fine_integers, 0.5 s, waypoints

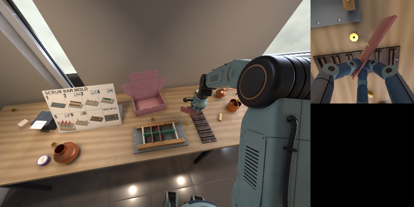R 533 24 132, 3 1 -100, 94 -34 2, 2, tips 0 -11 147, 6 4 147, -7 5 147. Base. Head 8 50. Camera 49 221 746, 64 9 -77, 14 -99 0
53344,2377,13171,25621,18047,470,176,0,-1127,14716,578,435,14714,-678,450,14662,0,0,0,1406,8713

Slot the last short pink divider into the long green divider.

44472,10624,12934,29144,11490,717,0,0,-405,14363,-23,-366,14213,-177,-50,14262,-4,-7,0,1408,8712
